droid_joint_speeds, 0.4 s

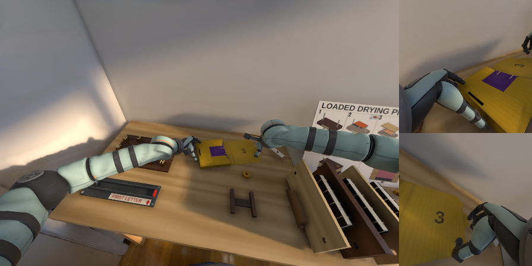R joints 71 79 -72 110 78 -86 121, 530 -338 846, -6 10 -99, 78 -61 -11, 30, tips 12 10 91, 13 69 92, 5 37 62. L joints 73 34 -69 89 52 -39 87, 571 -72 845, -4 -57 -82, -95 28 -15, 59, tips 13 11 103, 13 -85 105, 5 -37 63. Torso joints 193. Base. Head -8 32. Camera 179 -13 1318, 72 -12 -68, -14 -99 3

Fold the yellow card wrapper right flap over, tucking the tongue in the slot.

[-0.03, -0.08, -0.04, -0.29, 0.14, -0.05, 0.01, 0.62, 0.000, 0.000, 0.000, 0.000, 0.000, 0.000, 0.000, 0.000, 0.000, 0.00, 0.00, 0.00, 0.00, 0.00, 0.00, 0.00, 0.45, 0.000, 0.000, 0.000, 0.000, 0.000, 0.000, 0.000, 0.000, 0.000, 0.000, 0.000, 0.000, 0.000, 0.00, 0.00]
